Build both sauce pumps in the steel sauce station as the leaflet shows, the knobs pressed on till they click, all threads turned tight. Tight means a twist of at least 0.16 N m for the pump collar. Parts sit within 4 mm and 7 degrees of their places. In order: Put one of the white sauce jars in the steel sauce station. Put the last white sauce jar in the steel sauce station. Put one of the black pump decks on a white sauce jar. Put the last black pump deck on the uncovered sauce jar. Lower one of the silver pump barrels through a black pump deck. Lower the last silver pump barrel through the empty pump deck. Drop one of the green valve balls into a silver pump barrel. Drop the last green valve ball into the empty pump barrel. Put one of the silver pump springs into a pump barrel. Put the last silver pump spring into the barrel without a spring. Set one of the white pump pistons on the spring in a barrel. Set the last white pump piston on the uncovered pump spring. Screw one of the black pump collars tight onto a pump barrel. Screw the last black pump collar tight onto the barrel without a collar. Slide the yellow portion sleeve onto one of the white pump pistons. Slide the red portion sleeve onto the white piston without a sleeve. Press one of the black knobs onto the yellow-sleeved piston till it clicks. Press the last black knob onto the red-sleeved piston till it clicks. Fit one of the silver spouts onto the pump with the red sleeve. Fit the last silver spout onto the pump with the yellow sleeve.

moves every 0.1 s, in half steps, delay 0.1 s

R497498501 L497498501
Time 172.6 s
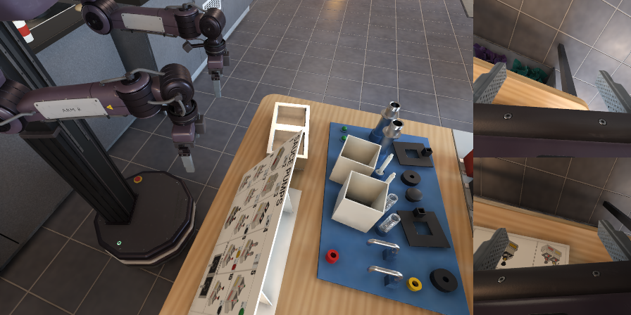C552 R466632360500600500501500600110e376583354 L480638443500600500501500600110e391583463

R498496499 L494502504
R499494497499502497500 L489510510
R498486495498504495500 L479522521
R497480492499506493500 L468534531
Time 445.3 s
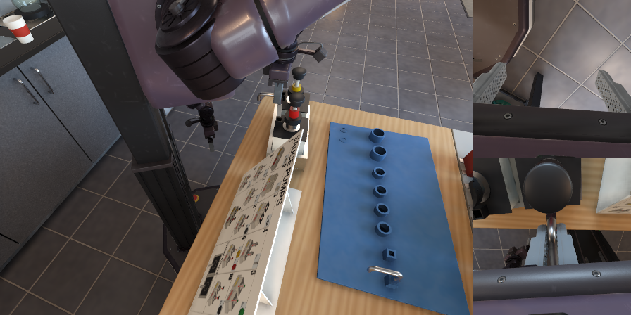C552 R525617394500600500475500403011e555509339 L460736464500600500482500598110e425603437

R499510497
R499510497
R499510497
R499510497
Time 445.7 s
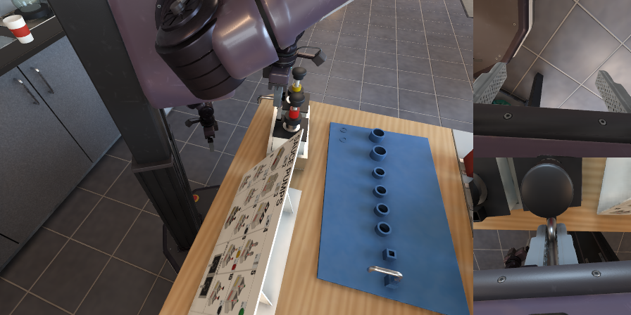C552 R526620394500600500475500403011e555510339 L460736464500600500482500598110e425603437

R497510496
R499510497501498498500
R499510497
R497510496
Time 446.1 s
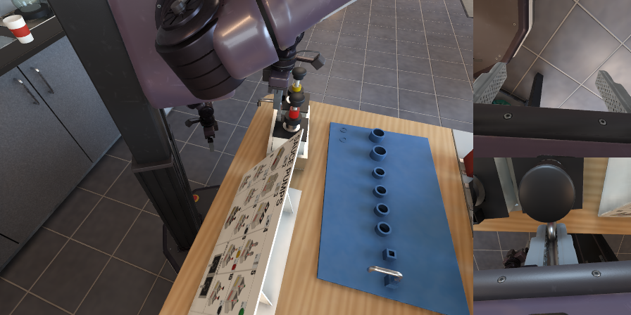C552 R526622394500600500476500403011e556512341 L460736464500600500482500598110e425603437

R499510497500498500500
R500510496
R500510496
R498510495500498500500
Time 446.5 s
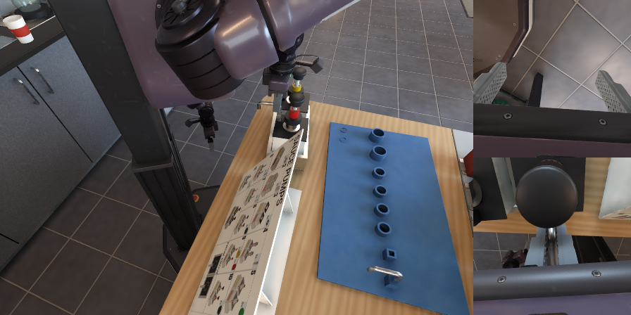C552 R526625394500600500477500403011e557514341 L460736464500600500482500598110e425603437

R497510496500496500500
R499510497
hold
R499498497
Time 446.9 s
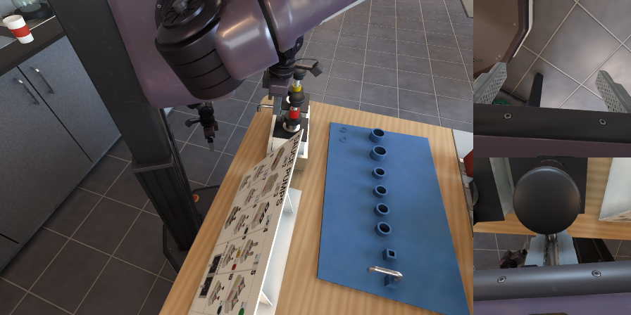C552 R526627394500600500478500402011e557515342 L460736464500600500482500598110e425603437

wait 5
R499500497500500500525
hold
hold
hold
hold
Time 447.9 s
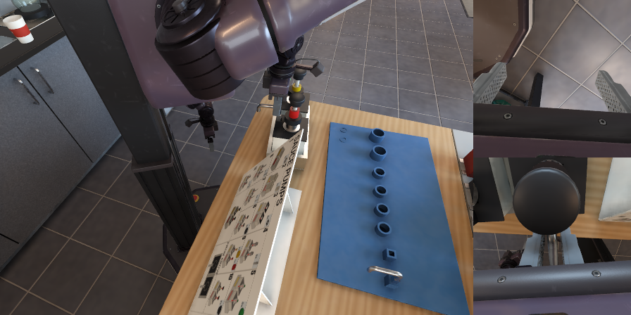C552 R526627394500600500478500402033e557515342 L460736464500600500482500598110e425603437

hold
hold
R497492496
R497484496498500499500
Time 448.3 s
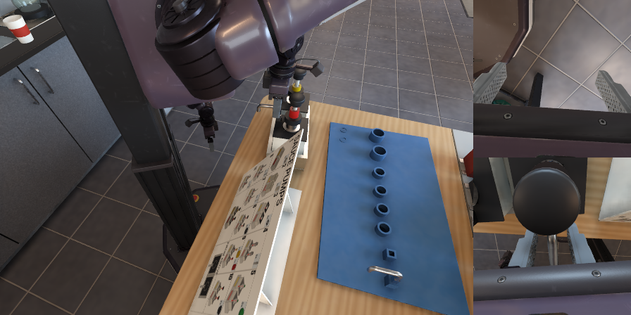C552 R526627394500600500478500402036e557515342 L460736464500600500482500598110e425603437

R499468497
R498452499
R500438496
R502428490
